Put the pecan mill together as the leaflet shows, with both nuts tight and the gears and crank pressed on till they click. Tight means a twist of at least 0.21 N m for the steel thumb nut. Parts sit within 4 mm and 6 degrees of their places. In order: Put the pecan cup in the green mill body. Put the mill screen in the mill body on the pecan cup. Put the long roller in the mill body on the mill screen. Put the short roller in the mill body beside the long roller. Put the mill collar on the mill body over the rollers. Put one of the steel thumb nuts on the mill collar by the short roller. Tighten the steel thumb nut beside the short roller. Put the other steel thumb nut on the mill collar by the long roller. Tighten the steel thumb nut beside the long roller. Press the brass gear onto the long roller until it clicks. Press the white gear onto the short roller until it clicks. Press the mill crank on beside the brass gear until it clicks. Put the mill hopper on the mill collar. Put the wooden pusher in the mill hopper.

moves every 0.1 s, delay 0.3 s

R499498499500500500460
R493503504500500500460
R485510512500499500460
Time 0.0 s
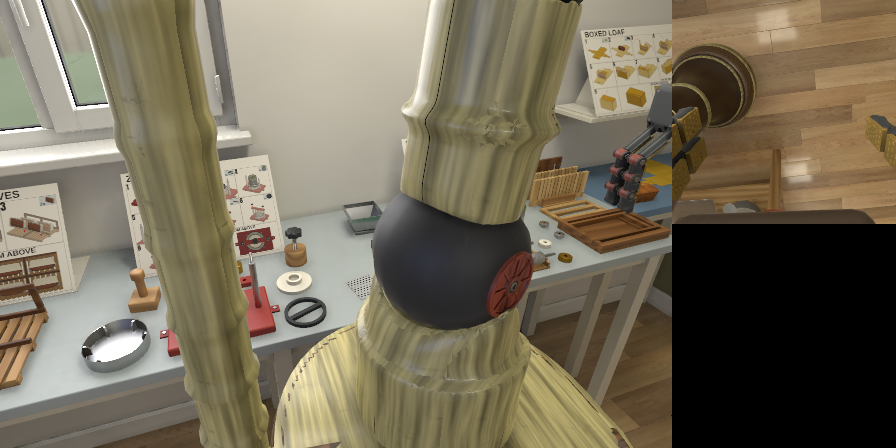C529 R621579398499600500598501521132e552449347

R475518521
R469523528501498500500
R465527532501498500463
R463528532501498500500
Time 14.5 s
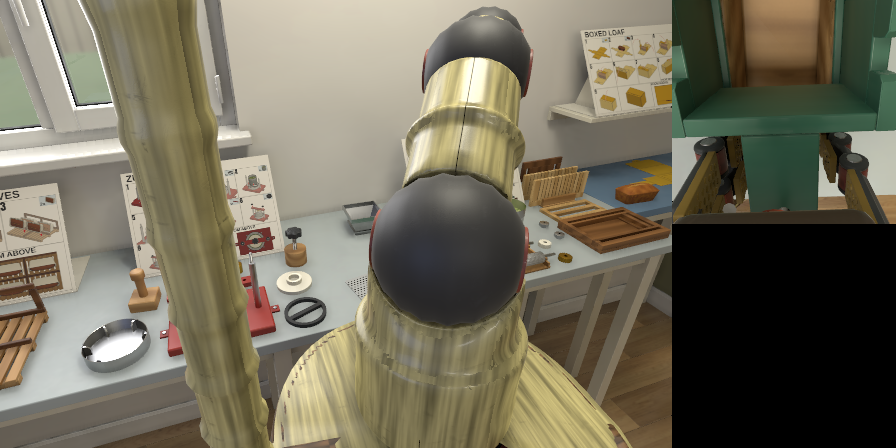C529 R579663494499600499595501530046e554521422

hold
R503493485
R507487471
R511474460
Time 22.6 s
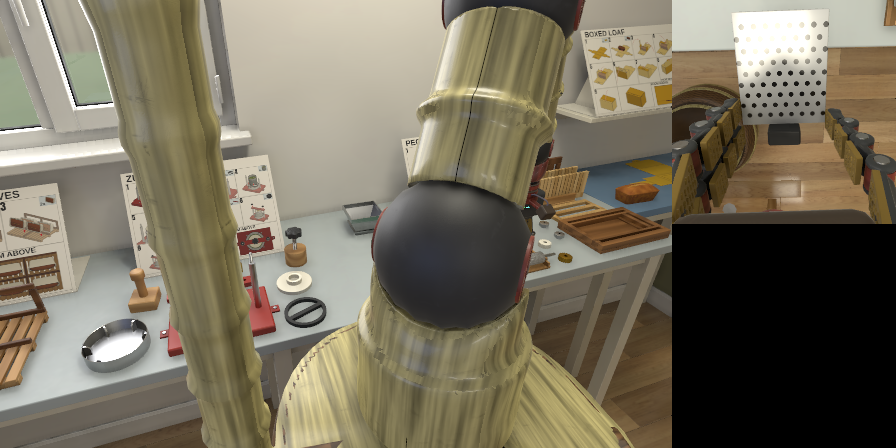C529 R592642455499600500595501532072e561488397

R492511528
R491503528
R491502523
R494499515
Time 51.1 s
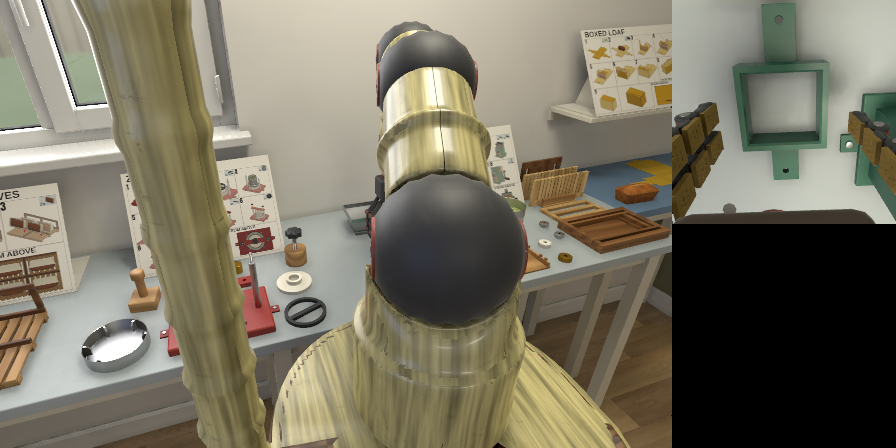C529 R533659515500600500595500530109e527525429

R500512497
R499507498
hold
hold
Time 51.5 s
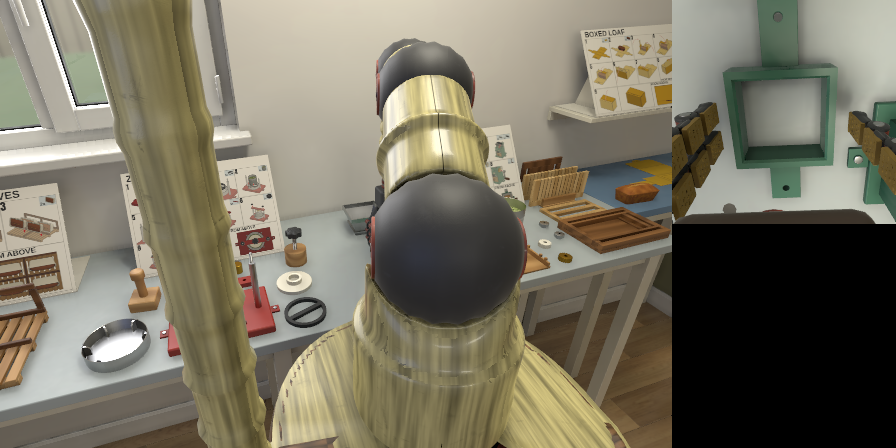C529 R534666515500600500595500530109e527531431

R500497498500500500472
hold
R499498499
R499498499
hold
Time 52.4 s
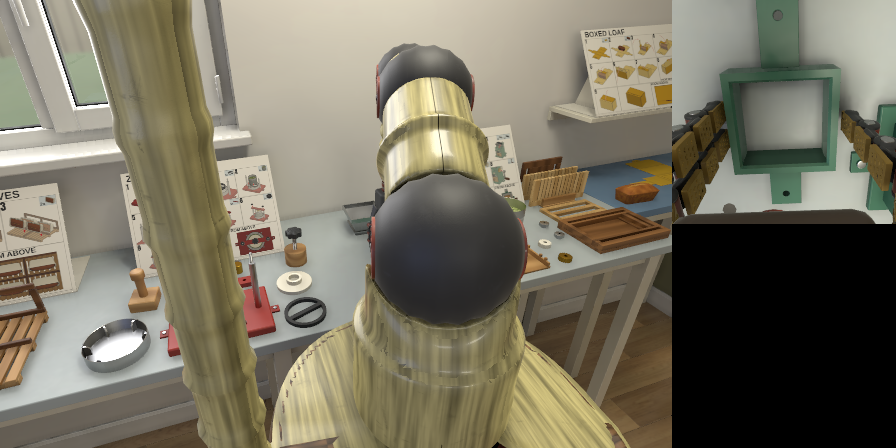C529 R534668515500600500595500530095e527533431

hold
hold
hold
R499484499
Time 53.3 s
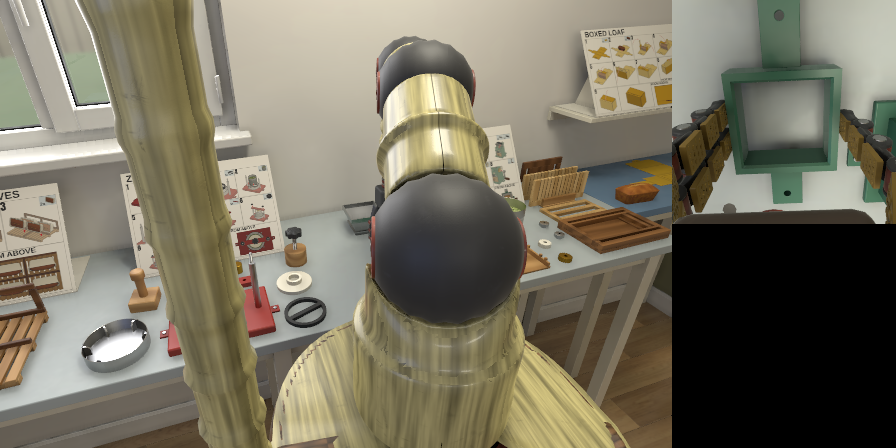C529 R534663515500600500595500530091e527528430

R507441499
R517446498
R532459497
R546473495
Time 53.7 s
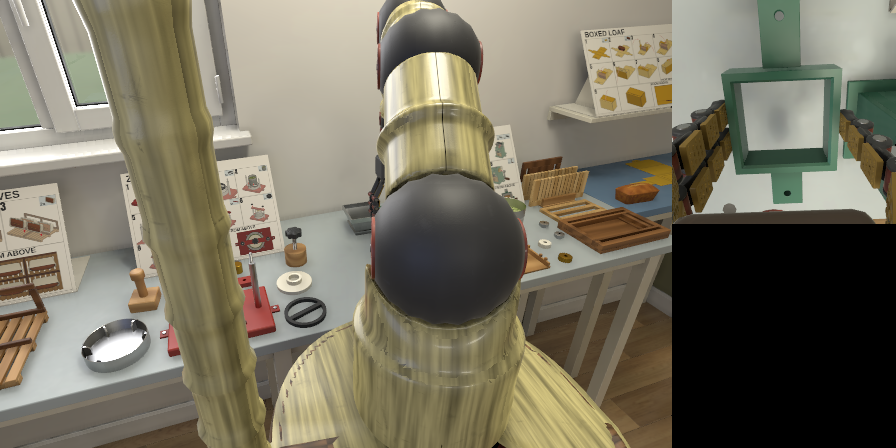C529 R534639514500600501595500530091e527511425

R555489494
R557498495
R553503495
R547504496
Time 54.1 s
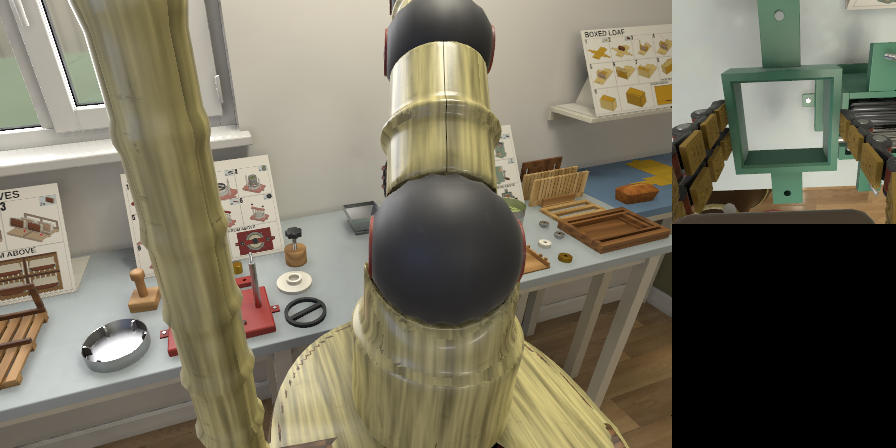C529 R545623514500600500595500530091e533502421

R533508496
R520512496
R508508497
R502501498
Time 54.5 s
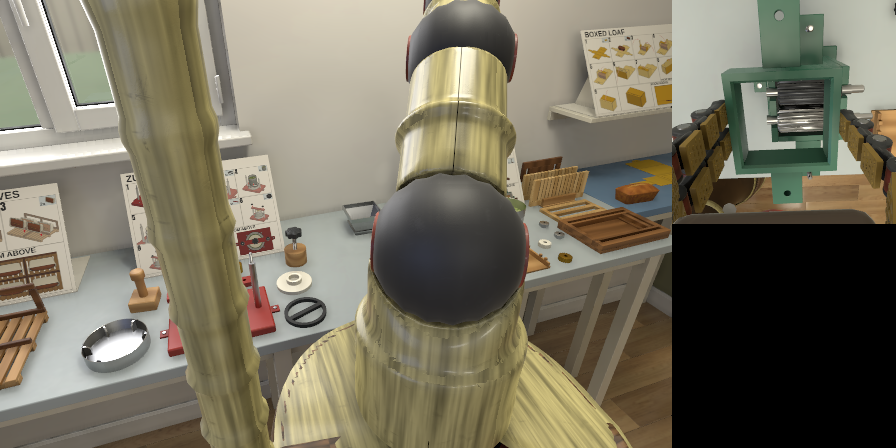C529 R568624513499600500595501530091e544506421

hold
hold
R498502499
R497507499
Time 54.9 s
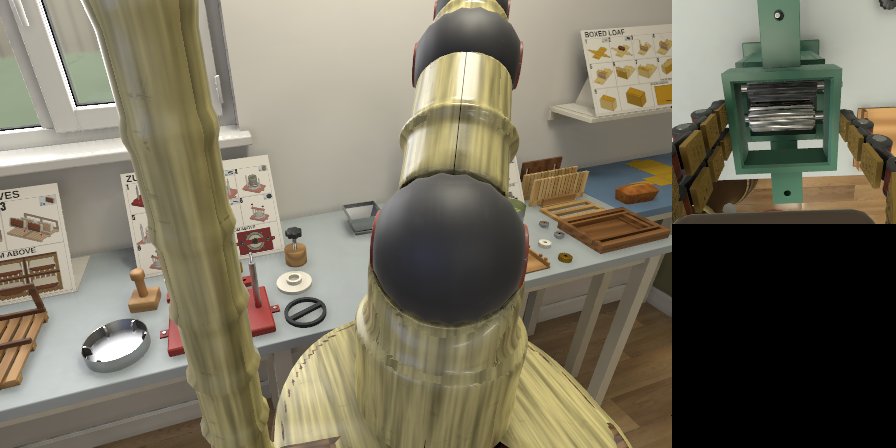C529 R574628513500600500595500530091e547510422

R497511499
R499509499
R499509498
R500508498
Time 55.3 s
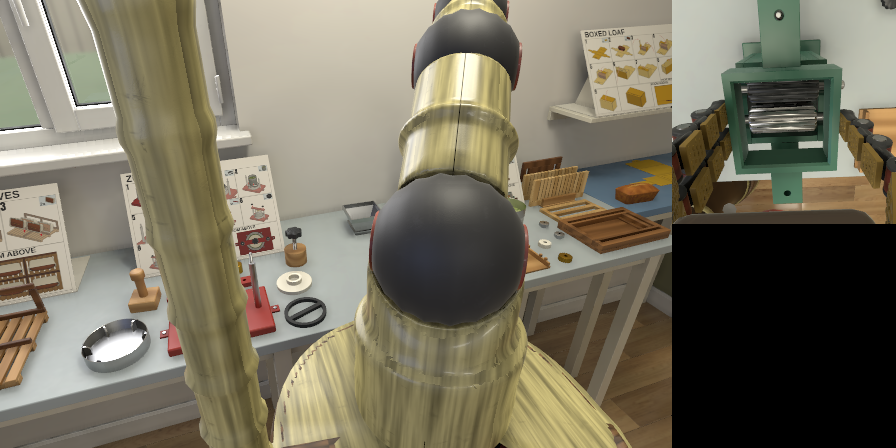C529 R573630513500600500595500530091e547511422

R499505498
hold
hold
R499499499501500500518
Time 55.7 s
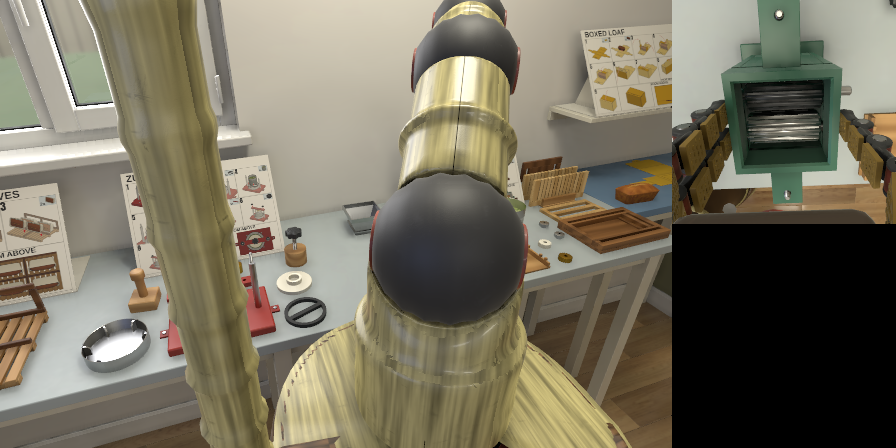C529 R573635513500600500595500530091e547514423

hold
hold
hold
hold
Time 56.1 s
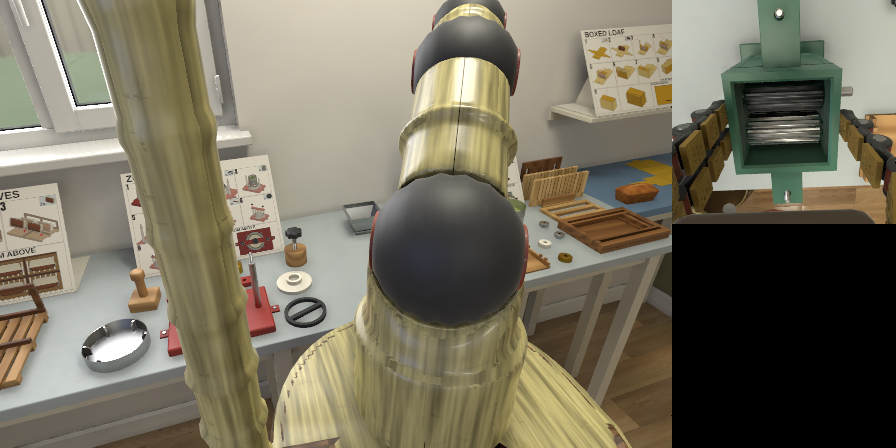C529 R573636513500600500595500530091e547515423

hold
hold
hold
hold
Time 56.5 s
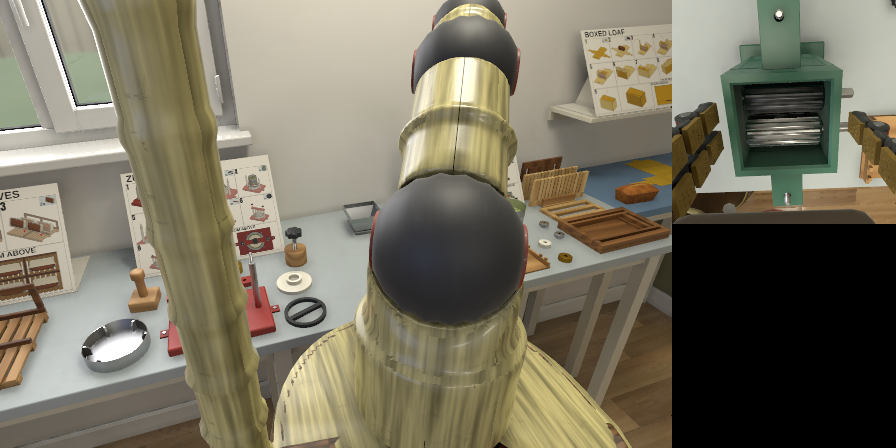C529 R573636513500600500595500530109e547515423

hold
R499484498
R499472498500500500460
R499465499500500500460
R499473497499499500460
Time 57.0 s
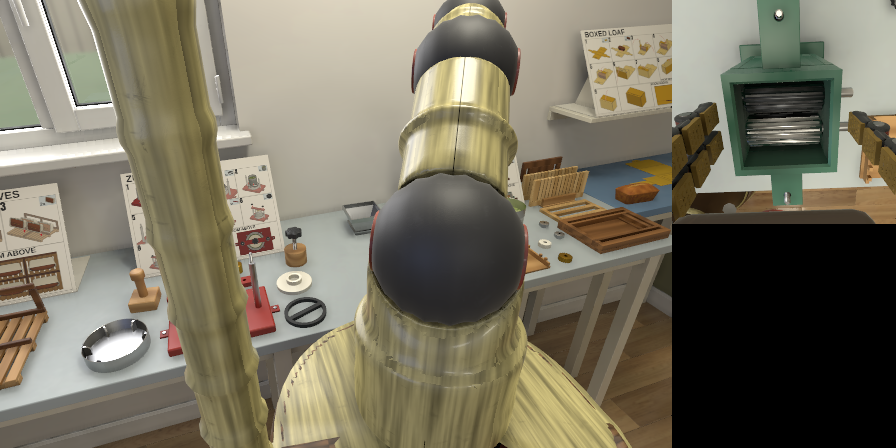C529 R573636513500600500595500530109e547514423

R499483498
R499493499500500500460
R499498499500500500460
R499498498500500500460
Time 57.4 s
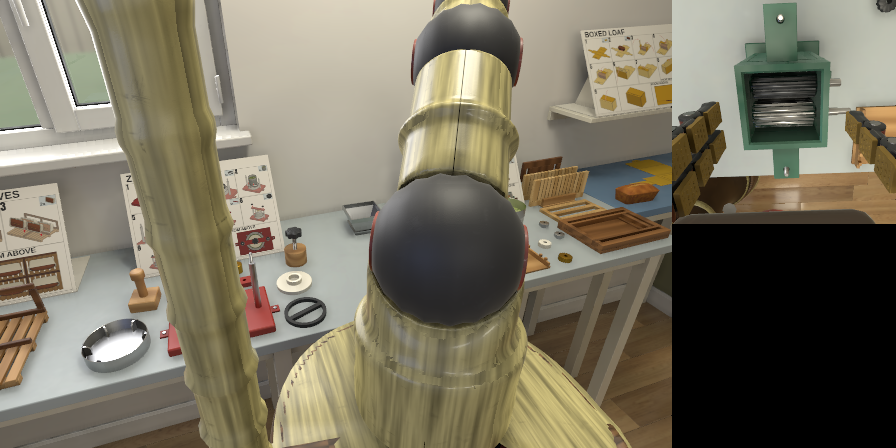C529 R573624513500600500595500531102e547508421

R499498498500500500465
hold
hold
hold
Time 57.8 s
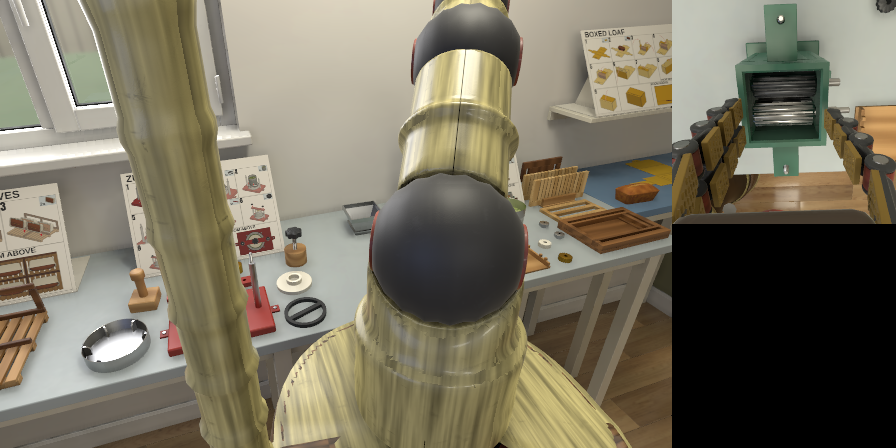C529 R573624513500600500595500531067e547507421

hold
hold
B502496500
B505490500
B508482500
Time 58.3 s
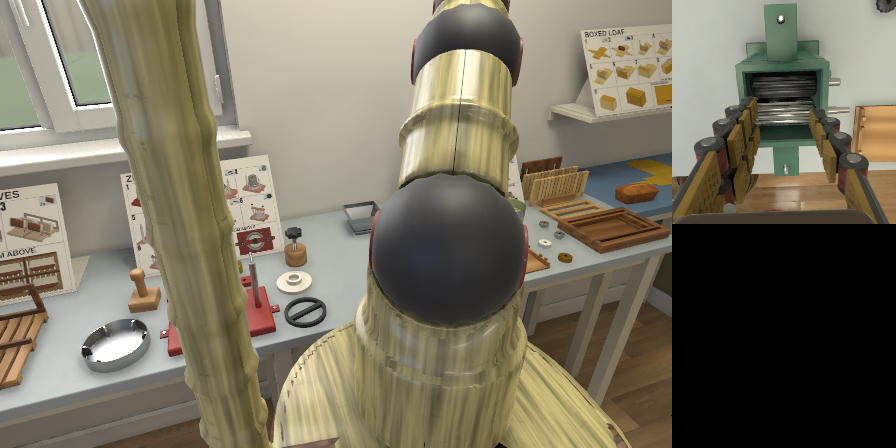C529 R573624513500600500595500531046e547508421

B511474500
B515467500
B518460500
B521454500
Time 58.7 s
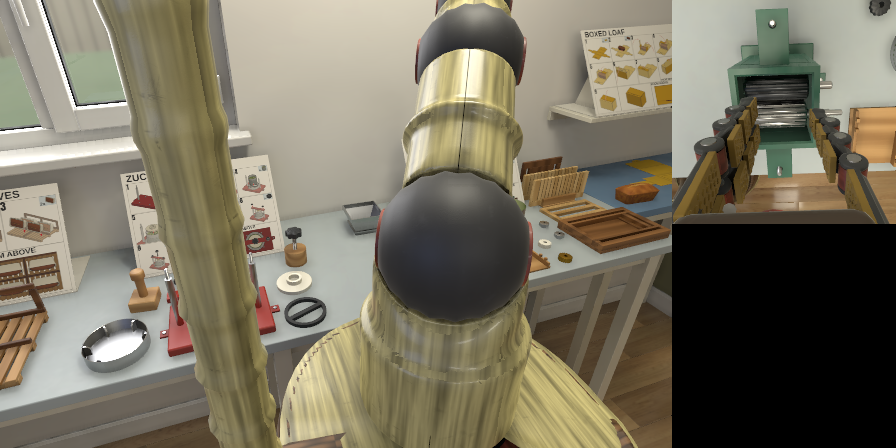C529 R576624515500600500595500531046e550508424

B524448500
B526443500
B527439500
R500498498 B529436500
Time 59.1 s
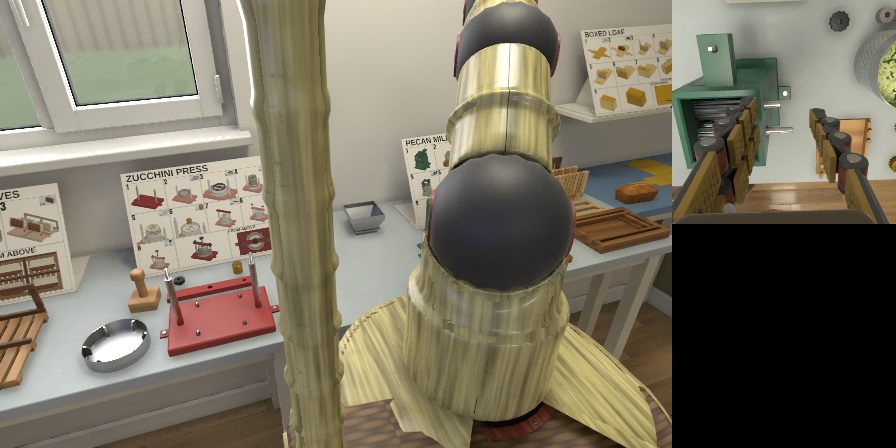C529 R590624526500600500595500531046e564508434

B530434500
B531432500
B531432500
B531432500
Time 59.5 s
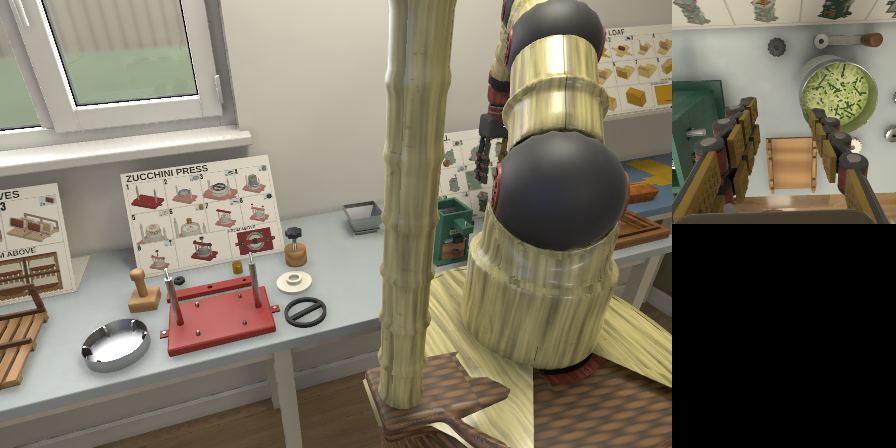C529 R612624542500600500595500531046e586508450

B530433500
B529435501
B528439500
B526443500
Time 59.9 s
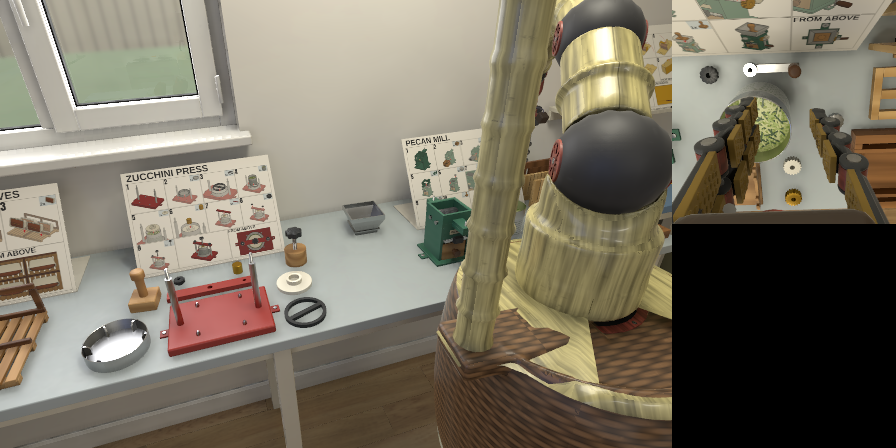C529 R637624560500600500595500531046e610508468

B524447500
B521453500
B519459500
B516466500
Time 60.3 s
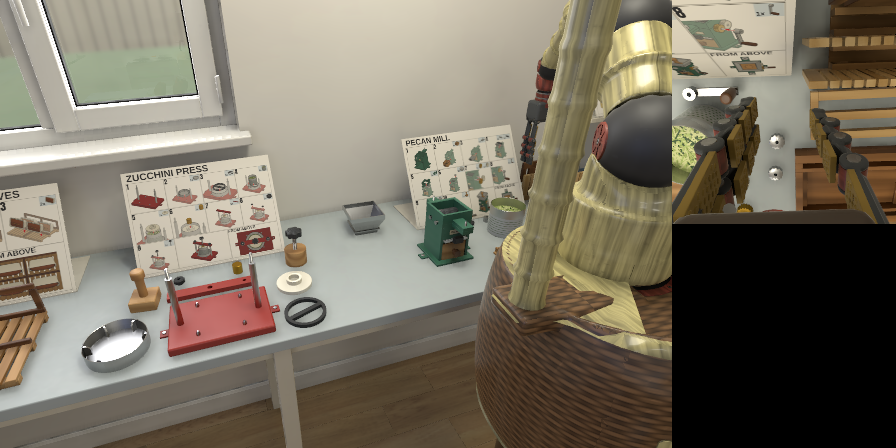C529 R659624577500600500595500531046e632507485

B512473500
B508480500
B505488500
hold
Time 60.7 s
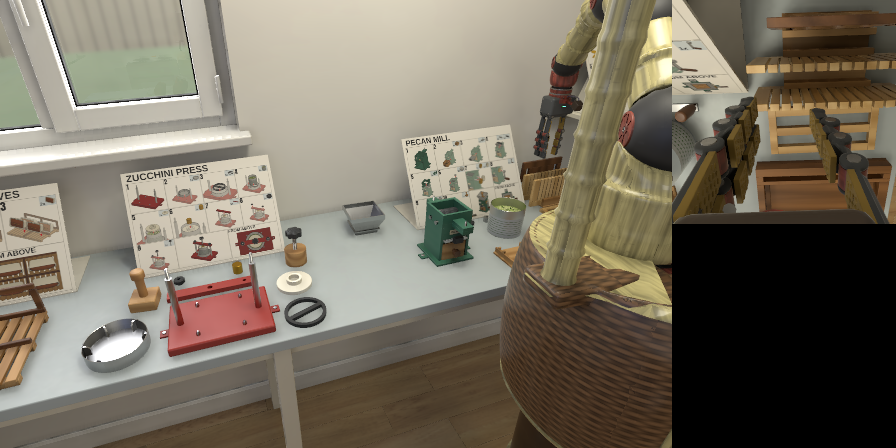C529 R674624589500600500595500531046e648507496

hold
hold
hold
hold
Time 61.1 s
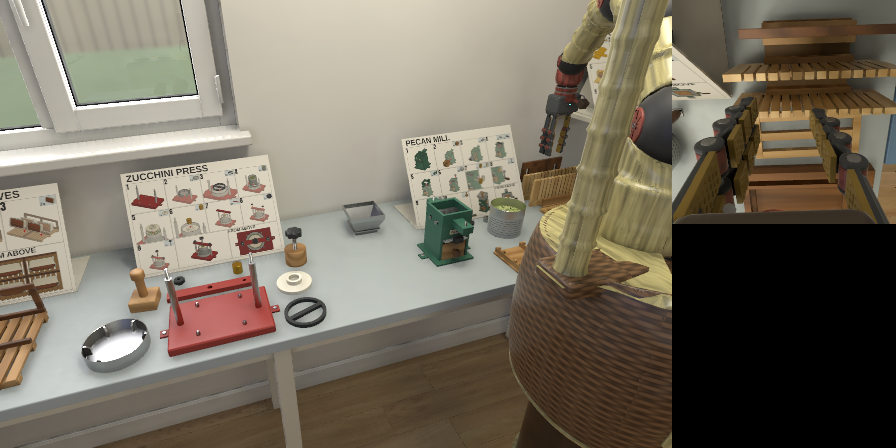C529 R679624592500600500595500531046e653507500

hold
hold
hold
R494502487500498500500
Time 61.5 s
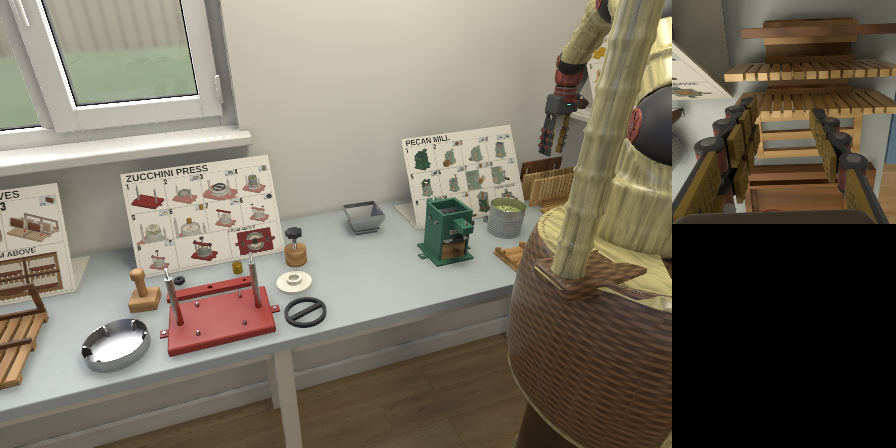C529 R679624592500600500595500531046e653508500

R489508474500497500500
R484514462500496500500
R482515457500495500500
R481518454500494500500
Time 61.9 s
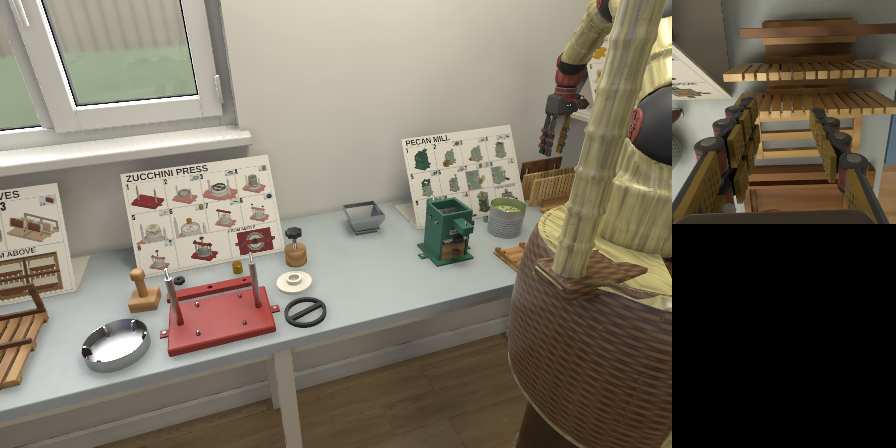C529 R679625591500600500595500532046e653506500

R481518454500493500500
R481519453500493500500
R481519453499494500500
R481521454499494500500
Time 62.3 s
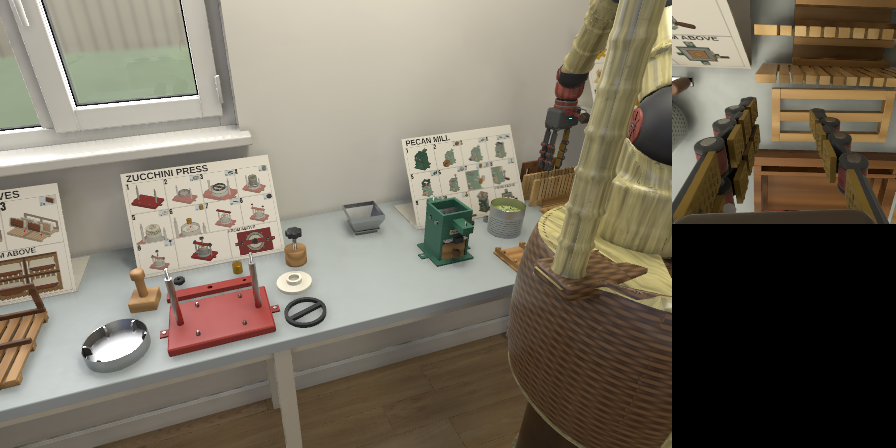C529 R672632574500600501592500538046e650497493

R481523457499494500500
R486529468500494500500
R491532480500494500500
R496531490
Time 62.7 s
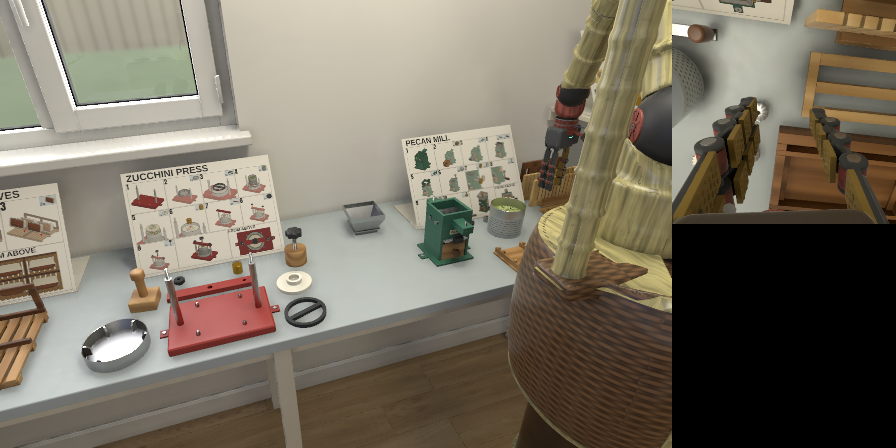C529 R665641555500600500588500547046e647491488

R498524496
R499513499500499500500
hold
hold
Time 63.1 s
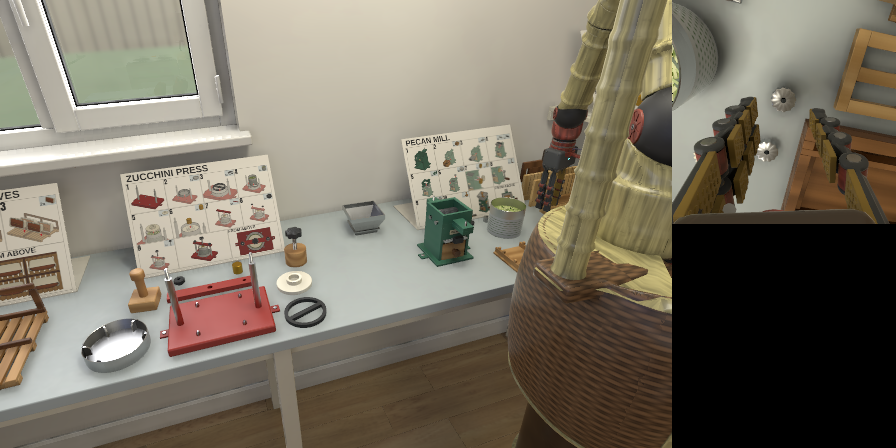C529 R661654546500600500585500553046e647496489

hold
R500507498
R500516499
R500519499
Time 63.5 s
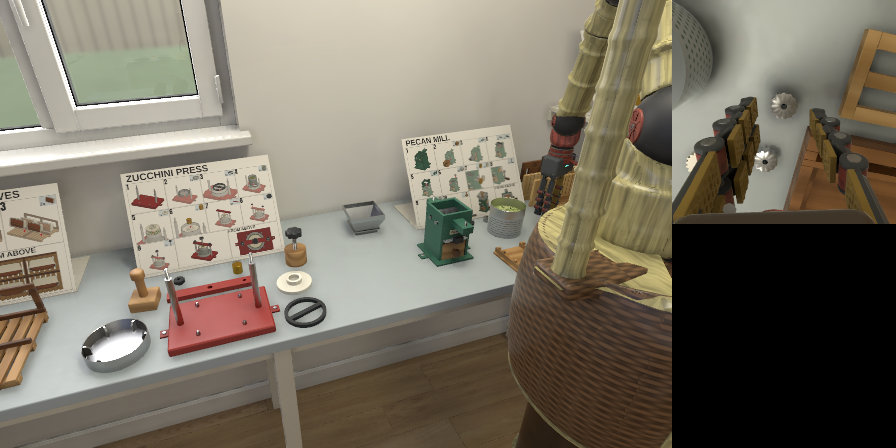C529 R661657546500600500584500554046e647498491

R500515500
R499513498
R499512498
R499507498
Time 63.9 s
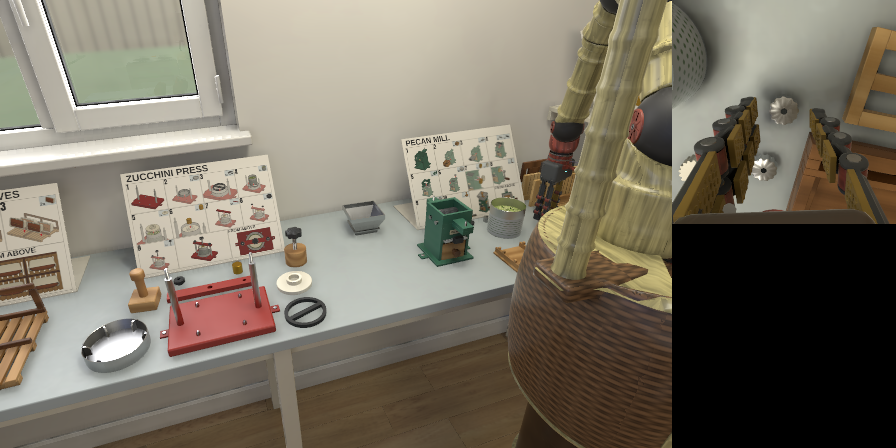C529 R661663546500600500584500554046e648503493

hold
hold
R499498499500500500470
hold
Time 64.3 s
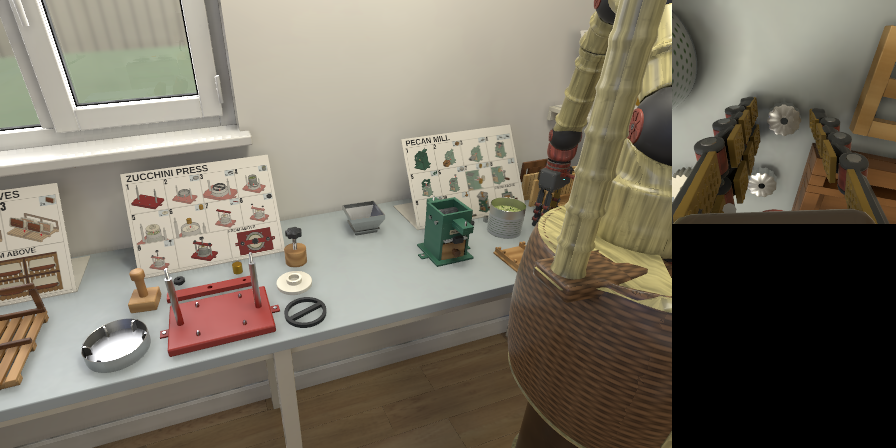C529 R661668546500600500584500554046e648507495

hold
hold
hold
hold
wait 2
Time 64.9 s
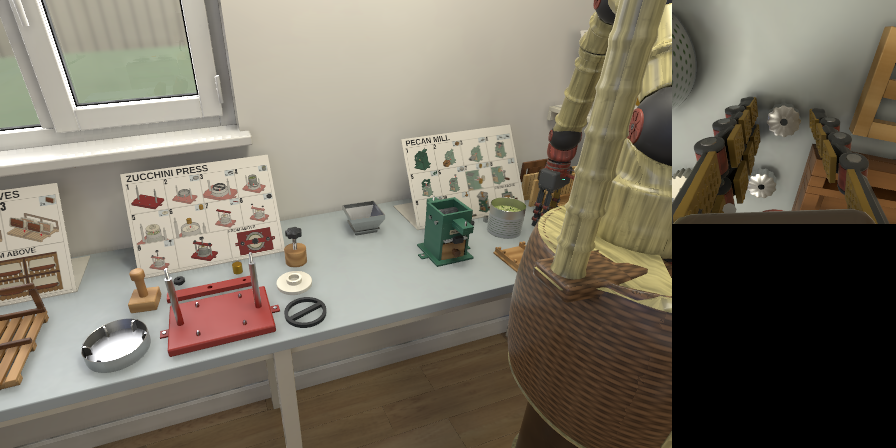C529 R661668546500600500584500554046e648507495

hold
hold
hold
hold
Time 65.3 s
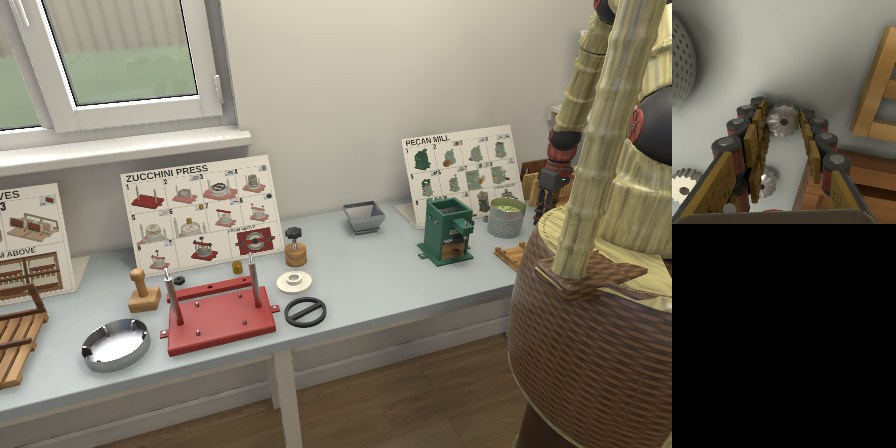C529 R661668546500600500584500554028e648507495

hold
hold
hold
R500498500
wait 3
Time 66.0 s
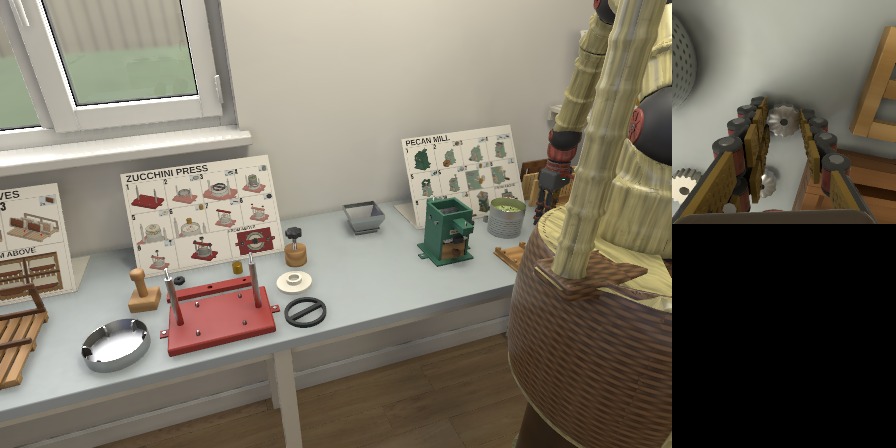C529 R661668546500600500584500554027e648507495

R499483498
R499467498500498500500
R499450499500492500500
R499443498500486500500
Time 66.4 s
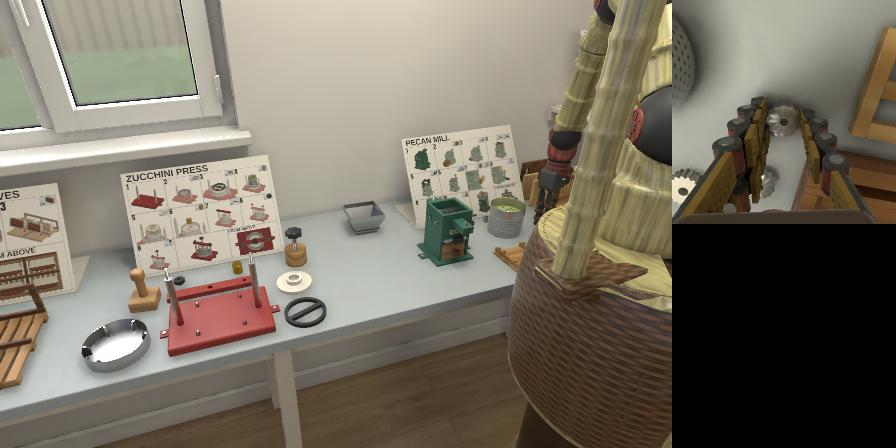C529 R662668546500600500584500554027e648507495

R499439499500482500500
R498440498499481500500
R493444498499480500500
R486450498499479500500
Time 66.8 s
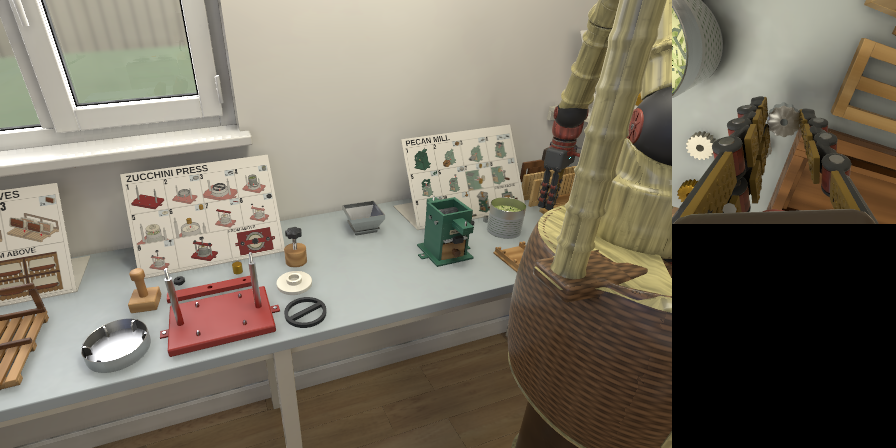C529 R661648546500600501576499565027e647494488

R475461496499479500500
R465472496499480500500
R453484494499480500500
R446492493500480500500
